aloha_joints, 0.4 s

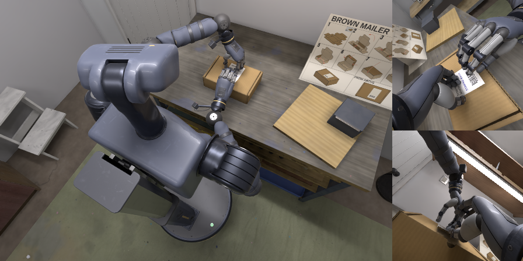R joints 8 13 -53 107 94 46 -91, 518 15 919, 92 13 -37, 37 5 93, 39, tips 15 18 124, 21 72 125, 4 72 125, -13 73 122, -27 75 109. L joints 75 15 -75 61 94 -78 -50, 589 29 894, -6 19 -98, 5 98 19, 31, tips 15 -23 125, 21 -69 125, 4 -70 125, -13 -71 122, -27 -73 109. Torso joints 670. Base. Camera -80 -258 1722, 32 29 -90, 49 -86 -11
[1.313, 0.261, -1.309, 1.058, 1.646, -1.364, -0.865, 0.32, 0.015, -0.023, 0.125, 0.021, -0.069, 0.125, 0.004, -0.070, 0.125, -0.013, -0.071, 0.122, -0.027, -0.073, 0.109, 0.133, 0.218, -0.916, 1.868, 1.641, 0.798, -1.597, 0.41, 0.015, 0.018, 0.124, 0.021, 0.072, 0.125, 0.004, 0.072, 0.125, -0.013, 0.073, 0.122, -0.027, 0.075, 0.109, 0.670, 0.000, 0.000, 0.000]

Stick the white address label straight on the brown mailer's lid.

[1.304, 0.247, -1.322, 1.032, 1.640, -1.365, -0.874, 0.44, 0.015, -0.023, 0.125, 0.021, -0.080, 0.126, 0.004, -0.081, 0.128, -0.013, -0.071, 0.122, -0.027, -0.073, 0.109, 0.131, 0.220, -0.916, 1.869, 1.637, 0.799, -1.594, 0.35, 0.015, 0.024, 0.124, 0.021, 0.073, 0.125, 0.004, 0.071, 0.125, -0.013, 0.073, 0.122, -0.028, 0.075, 0.109, 0.670, 0.000, 0.000, 0.000]
